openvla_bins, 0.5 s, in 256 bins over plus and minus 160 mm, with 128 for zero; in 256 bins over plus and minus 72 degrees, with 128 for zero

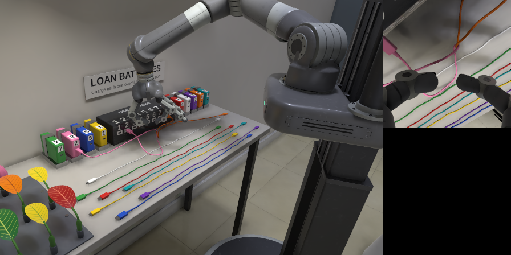R -153 -15 1126, 6 89 45, 98 -14 14, 22, tips 0 -24 157, 30 125 157, 0 22 160, -30 125 157. Base. Camera 608, 8 -89 -46

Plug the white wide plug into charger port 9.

197 103 188 127 152 143 37 128 128 128 128 128 128 128 128 128 128 128 128 128 128 128
